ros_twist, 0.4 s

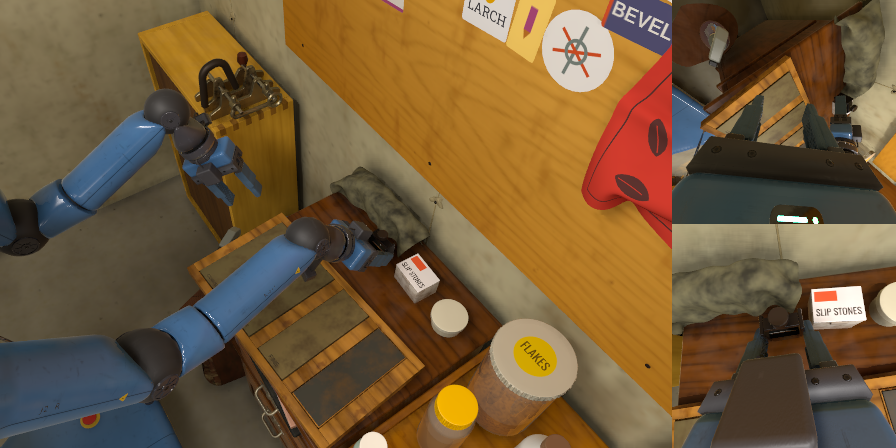R 755 -88 63, 71 0 -70, 4 -100 4, 51. L 578 126 141, 36 -30 -88, 71 -52 47, 55. Camera 324 -535 946, 36 49 -79, 82 -57 2

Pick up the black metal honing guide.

right_twist: {linear: {x: -0.116, y: -0.066, z: 0.060}, angular: {x: -0.25, y: 0.09, z: 0.25}}
right_gripper: {position: 0.042}
left_twist: {linear: {x: -0.021, y: -0.143, z: 0.043}, angular: {x: -1.08, y: 0.63, z: 1.51}}
left_gripper: {position: 0.032}
